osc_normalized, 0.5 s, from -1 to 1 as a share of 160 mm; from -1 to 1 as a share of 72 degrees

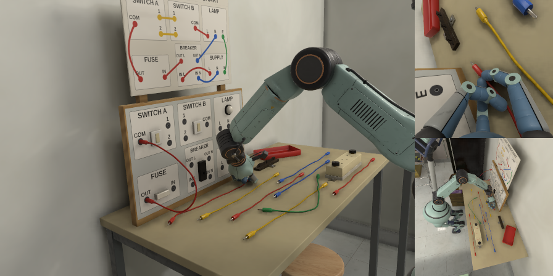R 575 -142 9, 21 -67 -71, -20 68 -71, 13, tips 0 28 100, 8 -1 142, -7 -1 141. Base. Camera -84 804 425, 65 -73 -21, -75 -66 -6

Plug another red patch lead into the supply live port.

[-0.004, -0.002, 0.085, 0.000, 0.000, 0.000, 0.85, 0.000, 0.000, 0.000, 0.000, 0.000, 0.000, 0.000, 0.000, 0.000, 0.000, 0.000, 0.000]
